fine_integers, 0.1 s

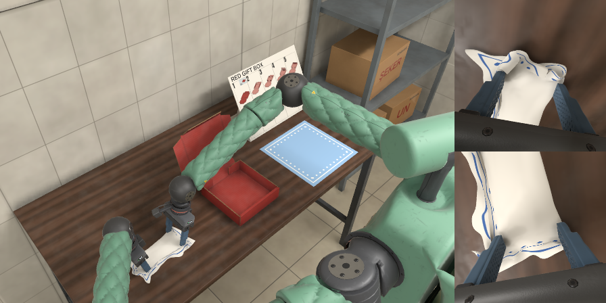R 675 302 15, 0 24 -97, 100 -1 0, 68. L 675 452 15, 0 -21 -98, 100 0 0, 64. Base. Camera -81 777 1214, 53 -51 -68, -70 -72 0
67503,30204,1520,-20991,-20844,-2568,6757,67521,45170,1502,21140,21059,-2247,6369,0,0,0

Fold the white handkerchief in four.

67498,30378,1054,-20970,-20840,-2558,6781,67508,45409,1071,21173,21073,-2189,6381,0,2,-1
